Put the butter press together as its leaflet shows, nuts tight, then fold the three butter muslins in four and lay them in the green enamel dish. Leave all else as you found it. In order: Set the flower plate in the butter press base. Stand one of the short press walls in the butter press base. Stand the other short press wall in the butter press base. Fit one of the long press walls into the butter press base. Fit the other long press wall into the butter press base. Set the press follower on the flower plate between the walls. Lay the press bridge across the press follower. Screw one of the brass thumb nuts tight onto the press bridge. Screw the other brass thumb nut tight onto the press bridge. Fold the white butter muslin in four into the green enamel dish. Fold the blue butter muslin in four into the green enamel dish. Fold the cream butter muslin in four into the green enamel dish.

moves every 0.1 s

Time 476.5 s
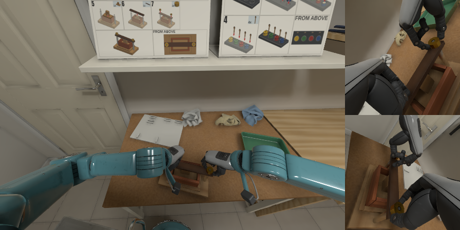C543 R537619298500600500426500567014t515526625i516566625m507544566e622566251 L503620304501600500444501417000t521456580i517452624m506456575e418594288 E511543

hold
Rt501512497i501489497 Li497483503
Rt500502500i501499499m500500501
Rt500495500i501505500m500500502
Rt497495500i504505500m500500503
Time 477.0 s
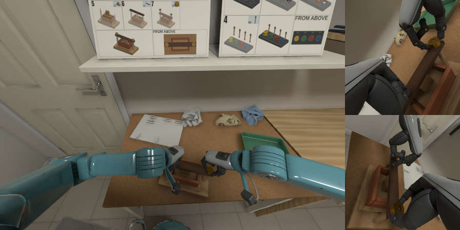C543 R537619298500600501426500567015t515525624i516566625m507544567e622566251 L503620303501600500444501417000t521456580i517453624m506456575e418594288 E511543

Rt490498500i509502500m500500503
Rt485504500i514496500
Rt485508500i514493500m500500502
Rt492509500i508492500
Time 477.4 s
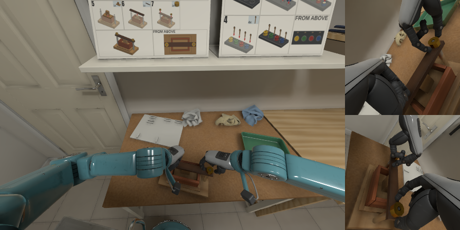C543 R537619298500600501426499567014t501526625i530566625m507544570e622566251 L503620303501600500444501417000t521456580i517453624m506456575e418594288 E511543

Rt501510500i500491499
Rt508512500i494488498m500500501 Li497482504
Rt509512499i493488497
Rt509506500i494493498
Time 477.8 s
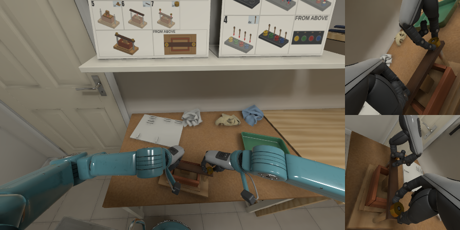C543 R537619298500600501426499567002t501534625i530557625m507544572e622566251 L503620304501600500444501417000t521456580i517452624m506456575e418594288 E511543

Rt510506499m500500501 Li497484504
Rt511505499i494495497 Li497482504
Rt512506498i494495496 Li497481504
Rt512507498i493494497 Li497480504
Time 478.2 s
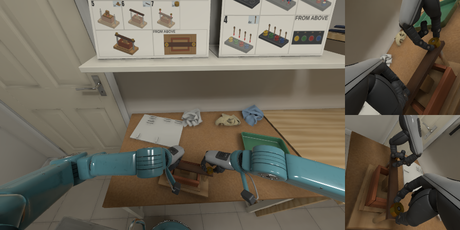C543 R537619298500600501426499567007t505530625i526560625m507544572e622566251 L503620303501600500444501417000t521456580i517452624m506456575e418594288 E511543

Rt512508497i493493497
Rt511510497i493492497 Li497482503
Rt511511497i495491497 Li497484503
hold
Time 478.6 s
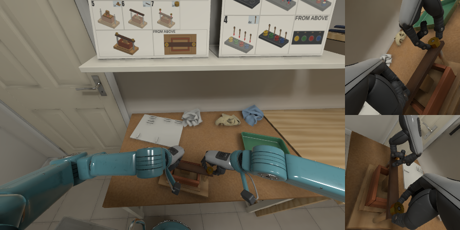C543 R537619298500600501426499567012t513527625i517563625m507544572e622566251 L503620303501600500444501417000t521456580i517452625m506456575e418594288 E511543

Rt504498500i498504501
Rt502495500i499507501
R500501501t500495500i500506500
Rt493497500i506503500
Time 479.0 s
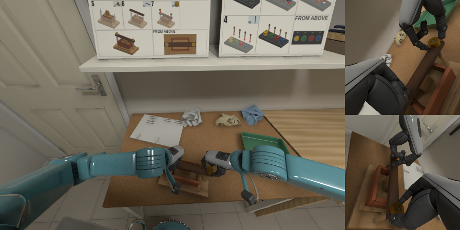C543 R537619298500600501426499567018t517523625i515569625m507544572e622566251 L503620303501600500444501417000t521456580i517453624m506456575e418594288 E511543

Rt486502500i513498500
Rt482507500i516493500
Rt487509500i512492500 Li497482504
Rt496510500i504491499
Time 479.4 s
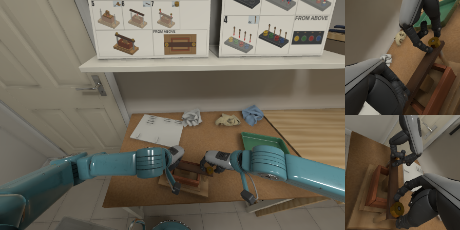C543 R537619298500600501426500567012t498527625i532564626m507544572e622566251 L503620303501600500444501417000t521456580i517453624m506456575e418594288 E511543

Rt506512499i496489498
Rt510513499i493488497 Li497484503
Rt510507500i494492498 Li497482504
Rt510505499i495493497 Li497480504
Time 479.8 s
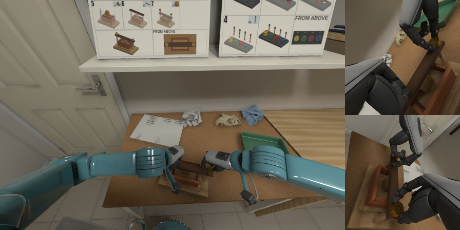C543 R537619298500600500426499567002t501534625i530558625m507544572e621566251 L503620304501600500444501417000t521456580i517452624m506456575e418594288 E511543

Rt511505499i494493497 Li496478504
Rt511506498i493494496 Li497481504
Rt512507498i493494496 Li497484503
Rt512508497i493493496
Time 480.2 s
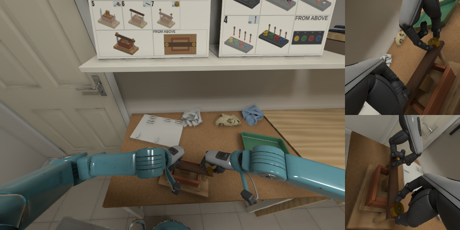C543 R537619298500600501426500567008t506530625i525562625m507544572e622566251 L503620303501600500444501417000t521456580i517452625m506456575e418594288 E511543

Rt512509497i493492497
Rt511510497i494491497
Rt509511497 Li497483503
Rt504499500i498502500
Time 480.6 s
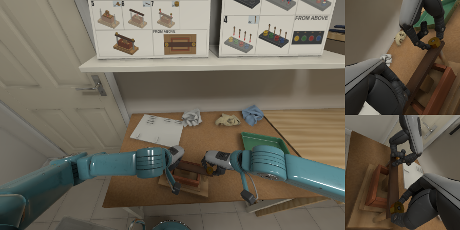C543 R537619298500600501426500567012t515527625i516564625m507544572e622566251 L503620303501600500444501417000t521456580i517453624m506456575e418594288 E511543

Rt502496500i498505501
Rt502495500i499506500
Rt496496500i503504500
Rt489500500i511500500
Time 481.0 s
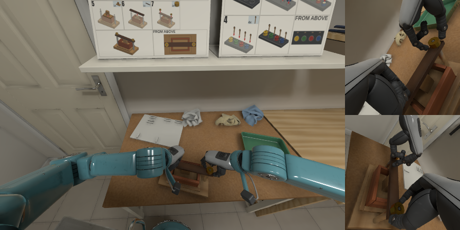C543 R537619298500600501426499567019t516522625i515569625m507544573e622566251 L503620303501600500444501417000t521456580i517453624m506456575e418594288 E511543

Rt483505500i516495500
Rt484509500i515492500 Li497482503
Rt492509500i507492500
Rt502511500i499490499
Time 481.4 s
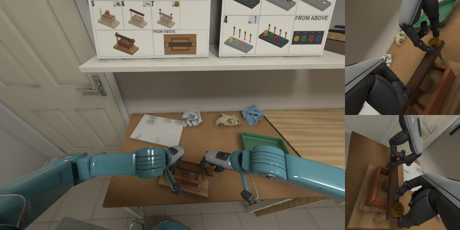C543 R537619298500600501426499567010t497529625i533562625m507544573e622566251 L503620303501600500444501417000t521456580i517453624m506456575e418594288 E511543

Rt509513499i493488497
Rt511508500
Ri495493497
Rt510506499i495494497
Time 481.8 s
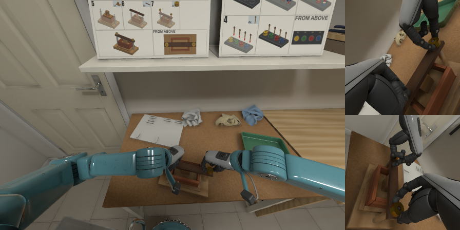C543 R537619298500600501426499567003t502533625i530558625m507544573e622566251 L503620303501600500444501417000t521456580i517453624m506456575e418594288 E511543

Rt511506498i494494497
Rt512506498i493494497
Rt512507498i492494497
Rt513508498i493493497
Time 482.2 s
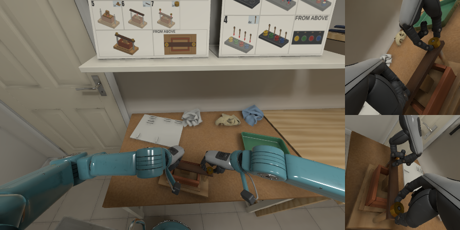C543 R537619298500600501426499567009t506529625i524562625m507544573e622566251 L503620303501600500444501417000t521456580i517453624m506456575e418594288 E511543

Rt512510497i493492497
Rt511511497
Rt506499499i496502500
Rt504497499i498504500 Li497481504
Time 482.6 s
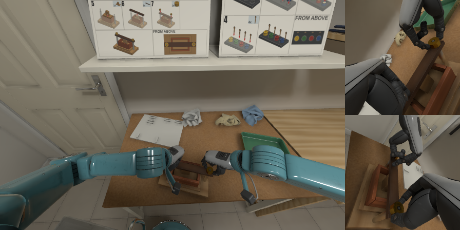C543 R537619298500600501426499567013t514526625i516564625m507544573e622566251 L503620303501600500444501417000t521456580i517453624m506456575e418594288 E511543

Rt503495500i499506500
Rt499497500i501505500
Rt492499500i508502500 Li497483504
Rt484504500i514497500 Li497481504
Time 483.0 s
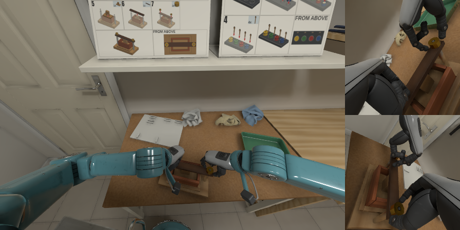C543 R537619298500600501426499567020t514522625i517570625m507544573e622566251 L503620303501600500444501417000t521456580i517452624m506456575e418594288 E511543

Rt483508500i516492500 Li497480504
Rt488509500i510491500
Rt498510500i502491499
Rt507512500i495489498 Li497481504
